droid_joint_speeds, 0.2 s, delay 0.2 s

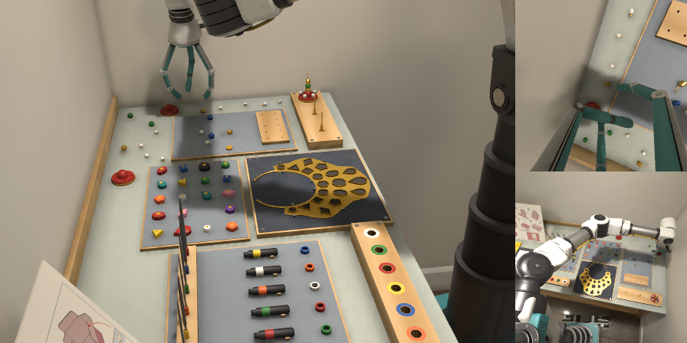R joints -53 57 -123 72 107 76 11, -586 -535 64, -16 6 -99, 93 -34 -17, 76, tips 0 53 155, 35 20 199, -34 20 199. Torso joints 431. Base. Camera 787 -716 658, -83 21 -53, 27 96 -4

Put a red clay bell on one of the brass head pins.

[-0.05, 0.12, 0.18, 0.09, -0.04, -0.06, 1.44, 0.57, 0.000, 0.000, 0.000, 0.000, 0.000, 0.000, 0.000, 0.000, 0.000, 0.000, 0.000, 0.000, 0.00]
